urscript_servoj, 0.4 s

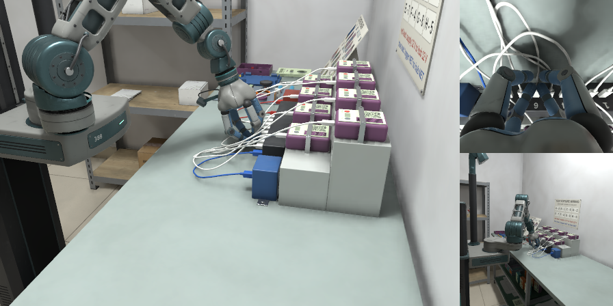R joints 44 -99 34 108 19 22 -2, 514 189 841, 39 2 -92, 62 73 28, 15, tips 0 -20 158, 21 0 158, 0 13 157, -12 0 157. Torso joints 574. Base. Camera 743 -795 1276, -26 86 -44, 96 28 -1
servoj([0.7618, -1.7340, 0.5959, 1.8848, 0.3394, 0.3903, -0.0305])
rq_move(232)
set_thumb([0.000, -0.020, 0.158])
set_index([0.021, 0.000, 0.158])
set_middle([0.000, 0.013, 0.157])
set_ring([-0.012, 0.000, 0.157])
set_torso([0.574])
set_base([0.000, 0.000, 0.0000])

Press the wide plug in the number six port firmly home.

servoj([0.7559, -1.7068, 0.6083, 1.8634, 0.3366, 0.3891, -0.0494])
rq_move(229)
set_thumb([0.000, -0.021, 0.158])
set_index([0.020, 0.000, 0.157])
set_middle([0.000, 0.015, 0.159])
set_ring([-0.018, 0.000, 0.160])
set_base([0.000, 0.000, 0.0003])
